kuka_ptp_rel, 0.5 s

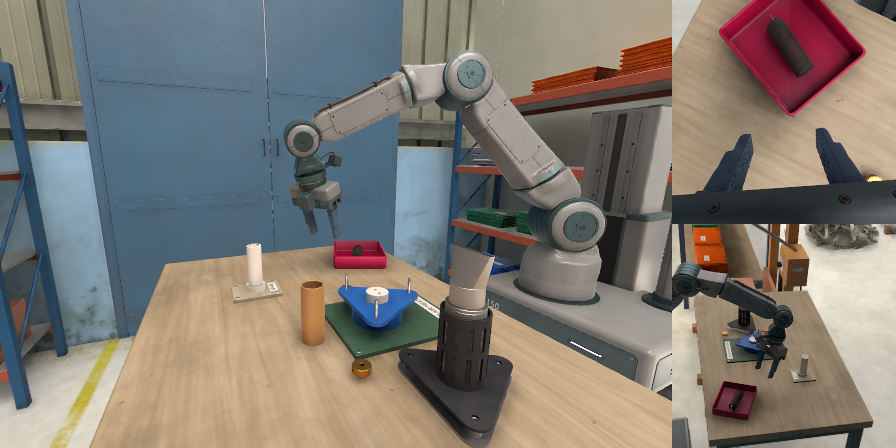R joints 30 34 12 81 -23 79 -43, 527 -261 103, -29 -18 -94, -50 86 -1, 59. Torso joints 404. Camera 797 420 270, -39 -90 -20, -91 40 0

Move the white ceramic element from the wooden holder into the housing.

PTP_REL {A1 -2.34, A2 4.27, A3 0.39, A4 -13.60, A5 13.98, A6 -6.13, A7 19.90}
